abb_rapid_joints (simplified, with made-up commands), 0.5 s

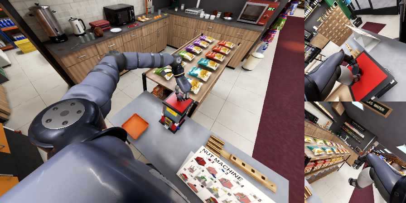R joints 96 107 -87 126 106 -28 -12, 459 -369 560, 51 24 -82, 75 34 57, 37, tips 15 20 124, 23 73 125, 6 73 126, -10 40 66, -21 39 60. L joints 80 44 -91 78 121 -70 -78, 541 186 330, 0 0 -100, 23 97 0, 22, tips 15 -28 124, 24 -65 125, 6 -66 125, -10 -43 56, -22 -42 51. Torso joints 880. Base. Head 40 52. Camera 107 49 824, 47 40 -79, 65 -76 0
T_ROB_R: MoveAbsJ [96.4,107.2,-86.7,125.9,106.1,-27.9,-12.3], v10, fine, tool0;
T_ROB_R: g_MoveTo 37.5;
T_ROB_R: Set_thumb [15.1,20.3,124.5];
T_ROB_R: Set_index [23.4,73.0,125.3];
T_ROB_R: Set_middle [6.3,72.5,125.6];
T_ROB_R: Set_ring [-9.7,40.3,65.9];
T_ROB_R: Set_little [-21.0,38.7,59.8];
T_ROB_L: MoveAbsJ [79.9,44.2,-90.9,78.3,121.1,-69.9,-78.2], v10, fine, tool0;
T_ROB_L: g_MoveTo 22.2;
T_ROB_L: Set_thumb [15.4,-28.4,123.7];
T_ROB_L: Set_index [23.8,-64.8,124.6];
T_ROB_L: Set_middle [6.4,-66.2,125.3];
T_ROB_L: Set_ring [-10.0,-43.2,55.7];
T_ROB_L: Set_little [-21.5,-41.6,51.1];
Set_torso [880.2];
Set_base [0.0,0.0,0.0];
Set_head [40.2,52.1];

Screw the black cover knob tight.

T_ROB_R: MoveAbsJ [96.5,107.4,-86.5,125.9,106.3,-28.1,-12.3], v10, fine, tool0;
T_ROB_R: Set_thumb [14.4,20.0,124.5];
T_ROB_R: Set_middle [6.3,72.5,125.7];
T_ROB_R: Set_ring [-9.7,40.3,65.4];
T_ROB_R: Set_little [-21.2,39.1,59.4];
T_ROB_L: MoveAbsJ [82.9,28.4,-94.4,59.6,120.4,-98.8,-119.6], v150, fine, tool0;
T_ROB_L: g_MoveTo 6.9;
T_ROB_L: Set_thumb [14.4,-51.6,115.7];
T_ROB_L: Set_index [22.5,-54.6,121.7];
T_ROB_L: Set_middle [6.0,-53.1,120.3];
T_ROB_L: Set_ring [-10.2,-43.5,55.4];
T_ROB_L: Set_little [-20.9,-41.6,50.9];
Set_torso [879.1];
